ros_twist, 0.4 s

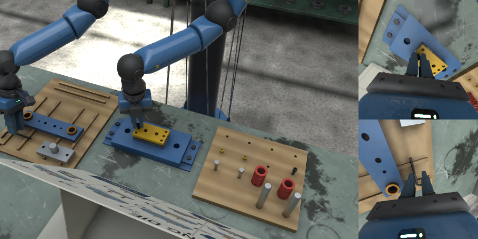R 584 -519 38, 34 -5 -94, 93 -13 34, 20. L 497 -129 70, 0 -1 -100, -36 93 -1, 11. Base. Camera 1111 138 842, -64 -14 -75, -22 98 1

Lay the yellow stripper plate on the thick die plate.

right_twist: {linear: {x: 0.000, y: 0.000, z: 0.000}, angular: {x: 0.00, y: 0.00, z: 0.00}}
right_gripper: {position: 0.020}
left_twist: {linear: {x: -0.002, y: -0.001, z: -0.023}, angular: {x: 0.00, y: 0.00, z: 0.00}}
left_gripper: {position: 0.000}
cmd_vel: {linear: {x: 0.000, y: 0.000}, angular: {z: 0.000}}
